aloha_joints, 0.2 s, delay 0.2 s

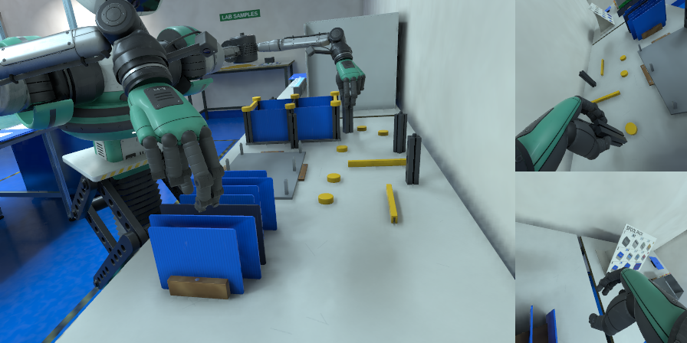R joints 105 52 -87 99 -117 80 -117, 604 -225 1010, 0 1 -100, 97 -26 0, 42, tips 15 18 125, 24 75 125, 6 76 126, -10 40 66, -21 39 60. L joints 93 106 -84 85 125 -73 -65, 374 574 950, 0 0 -100, -77 64 -1, 21, tips 15 -29 124, 24 -65 125, 7 -64 125, -9 -40 59, -21 -40 53. Torso joints 218. Base. Camera 947 -470 1184, -65 68 -35, 74 66 -10
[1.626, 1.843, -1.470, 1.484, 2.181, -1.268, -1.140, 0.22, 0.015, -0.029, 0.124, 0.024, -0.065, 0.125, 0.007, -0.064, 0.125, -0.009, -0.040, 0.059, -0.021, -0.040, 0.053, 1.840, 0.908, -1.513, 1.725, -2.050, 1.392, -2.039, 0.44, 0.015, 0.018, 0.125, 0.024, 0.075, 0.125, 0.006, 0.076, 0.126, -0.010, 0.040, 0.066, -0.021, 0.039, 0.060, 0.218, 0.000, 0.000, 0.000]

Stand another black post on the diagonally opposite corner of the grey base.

[1.639, 2.095, -1.429, 1.927, 2.237, -1.349, -1.183, 0.07, 0.017, -0.045, 0.119, 0.023, -0.058, 0.123, 0.006, -0.055, 0.122, -0.010, -0.041, 0.057, -0.021, -0.041, 0.051, 1.839, 0.908, -1.514, 1.726, -2.051, 1.392, -2.038, 0.44, 0.015, 0.018, 0.125, 0.024, 0.075, 0.125, 0.006, 0.076, 0.126, -0.010, 0.040, 0.066, -0.021, 0.039, 0.060, 0.218, 0.000, 0.000, 0.000]
